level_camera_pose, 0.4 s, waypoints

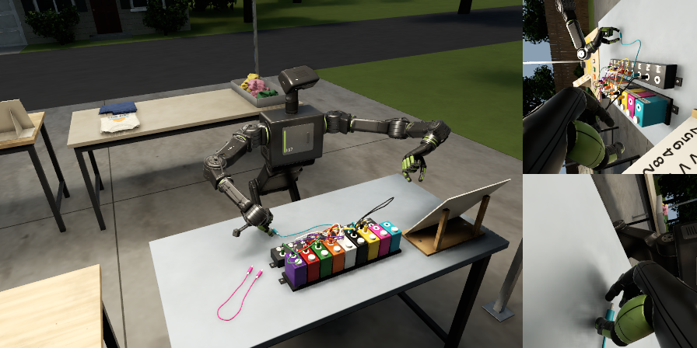R -5 919 1161, 47 86 18, -34 -2 94, 15, tips 15 25 124, 15 67 126, 6 43 72, -10 42 63, -22 40 58. L 563 695 1168, -6 70 -71, 100 0 -8, 13, tips 15 -27 124, 16 -66 126, 7 -44 74, -10 -40 66, -21 -39 59. Base. Camera 935, -2 49 87, 100 4 0
R499730540547586518466498594015t500500500i500500500m500500500r500500500l500500500 L641674542494570429600500492013t500500500i500500500m500500500r500500500l500500500 B500500500

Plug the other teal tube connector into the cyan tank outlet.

R499728540547586518467499595012t500502500i500500499r500499501l501499502 Lt500499500 B500501500
